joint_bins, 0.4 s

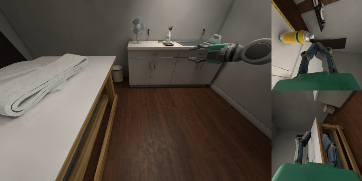R joints 155 47 17 115 -42 12 -105, 609 -293 237, 84 48 -26, -22 -13 -97, 36. L joints 153 34 -79 76 -80 14 7, 232 1030 273, 25 88 -41, 11 39 91, 0. Torso joints 218. Base. Camera 127 1 375, 79 -1 -61, -1 -100 0

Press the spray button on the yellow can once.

128 129 128 128 128 128 128 79 116 138 124 108 105 135 163 0 128 128 128 128
